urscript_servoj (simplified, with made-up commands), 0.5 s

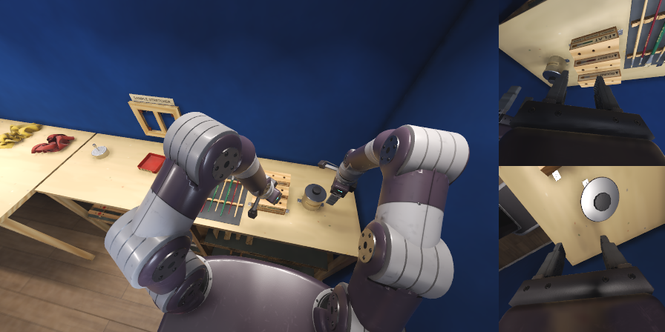R joints 6 32 12 102 0 29 101, 476 -232 990, 8 -1 -100, 95 -29 8, 67. L joints -27 6 35 116 1 -4 -2, 405 12 1012, 40 -20 -89, 47 88 1, 49. Torso joints 770. Base. Head 12 50. Camera 18 15 1642, 63 14 -77, 21 -98 0
right: servoj([0.1011, 0.5574, 0.2090, 1.7824, -0.0054, 0.5127, 1.7711])
right: rq_move(73)
left: servoj([-0.4755, 0.1113, 0.6056, 2.0247, 0.0220, -0.0673, -0.0413])
left: rq_move(122)
set_torso([0.770])
set_base([0.000, 0.000, 0.0000])
set_head([0.2109, 0.8722])

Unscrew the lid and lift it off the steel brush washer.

right: servoj([0.0176, 0.8875, 0.1014, 1.3691, 0.0146, 0.7762, 2.5385])
right: rq_move(81)
left: servoj([-0.4521, 0.2696, 0.5525, 1.9016, -0.0193, 0.1602, 0.0180])
left: rq_move(146)
